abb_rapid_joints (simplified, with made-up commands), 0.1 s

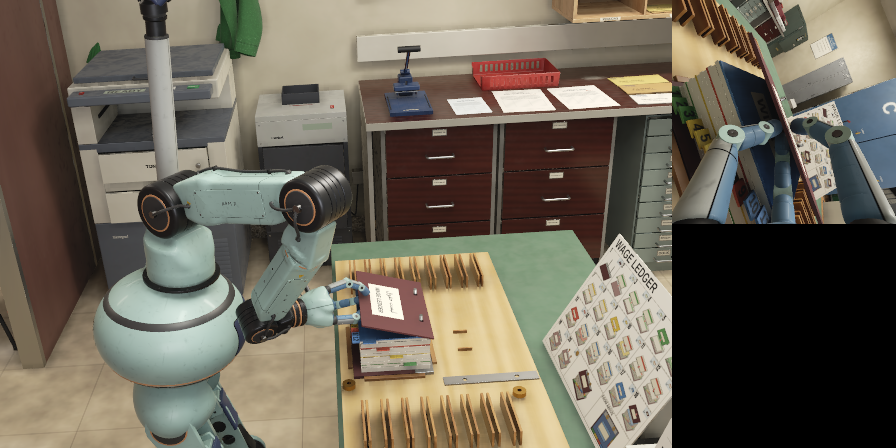R joints 37 68 144 -64 -101 26, 373 -19 140, 89 43 -12, 42 -72 55, 10, tips 0 -11 145, 13 10 146, -11 4 146. Torso joints 321. Base. Camera 309 -1528 1058, 1 90 -44, 100 -4 -5
MoveAbsJ [37.1,67.6,144.1,-64.5,-100.9,26.1], v10, fine, tool0;
g_MoveTo 9.7;
Set_thumb [0.0,-10.8,144.8];
Set_index [12.5,9.9,146.1];
Set_middle [-11.1,3.9,145.8];
Set_torso [321.3];
Set_base [0.0,0.0,0.0];

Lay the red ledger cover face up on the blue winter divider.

MoveAbsJ [39.3,68.3,144.7,-67.3,-99.9,24.2], v150, fine, tool0;
g_MoveTo 18.5;
Set_thumb [0.0,-18.0,145.9];
Set_index [15.5,9.8,146.1];
Set_middle [-17.8,11.0,145.8];
Set_base [-0.1,-0.2,0.0];
